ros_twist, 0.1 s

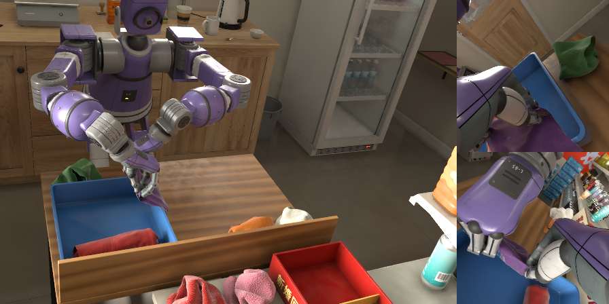R 631 -102 144, 0 0 -100, 1 100 0, 0, tips 14 35 125, 19 49 125, 4 50 126, -13 47 122. L 535 -95 116, 9 0 -100, 1 100 0, 0, tips 15 -38 126, 22 -50 125, 4 -48 126, -12 -47 122. Base. Camera 1634 -404 927, -75 41 -52, 39 91 16

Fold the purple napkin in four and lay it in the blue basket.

right_twist: {linear: {x: 0.003, y: -0.082, z: -0.046}, angular: {x: 0.00, y: 0.00, z: 0.00}}
right_gripper: {position: 0.000}
right_thumb: {thumb_x: 0.000, thumb_y: 0.000, thumb_z: 0.000}
right_index: {index_x: 0.000, index_y: 0.000, index_z: 0.000}
right_middle: {middle_x: 0.000, middle_y: 0.000, middle_z: 0.000}
right_ring: {ring_x: 0.000, ring_y: 0.000, ring_z: 0.000}
left_twist: {linear: {x: -0.003, y: -0.074, z: -0.040}, angular: {x: 0.00, y: 0.00, z: 0.00}}
left_gripper: {position: 0.000}
left_thumb: {thumb_x: 0.000, thumb_y: 0.000, thumb_z: 0.000}
left_index: {index_x: 0.000, index_y: 0.000, index_z: 0.000}
left_middle: {middle_x: 0.000, middle_y: 0.000, middle_z: 0.000}
left_ring: {ring_x: 0.000, ring_y: 0.000, ring_z: 0.000}
cmd_vel: {linear: {x: 0.000, y: 0.000}, angular: {z: 0.00}}
